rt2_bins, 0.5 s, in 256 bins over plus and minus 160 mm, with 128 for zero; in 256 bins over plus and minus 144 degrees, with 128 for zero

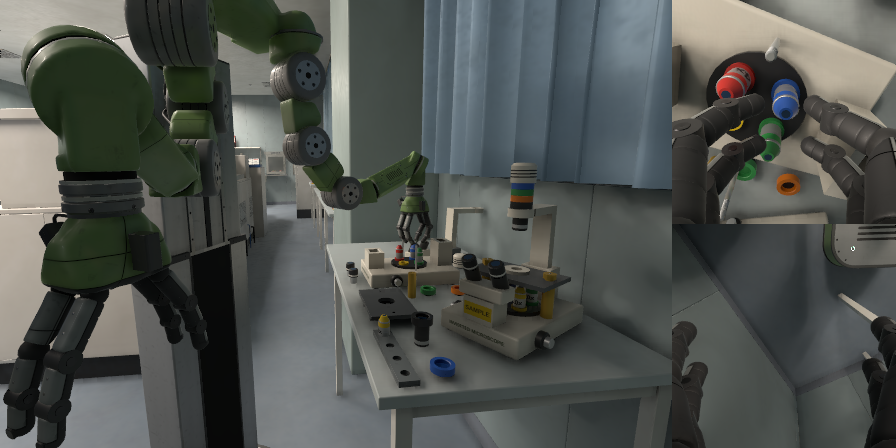R 232 -445 1007, 0 0 -100, 0 100 0, 126, tips 18 -74 147, 18 74 147, -18 74 147, -18 -74 147. L 328 549 931, 2 -2 -100, 69 72 0, 28, tips 19 22 147, 18 -22 147, -18 -22 147, -18 22 146. Base. Camera 530 -648 1195, -38 91 -17, 93 38 -2

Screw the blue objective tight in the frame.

0 128 128 128 128 128 128 0 128 128 128 128 128 128 128 128 128 128 128 128 128 128 128 128 128 183 197 128 128 128 128 128 128 128 128 128 128 128 128 128 128 128
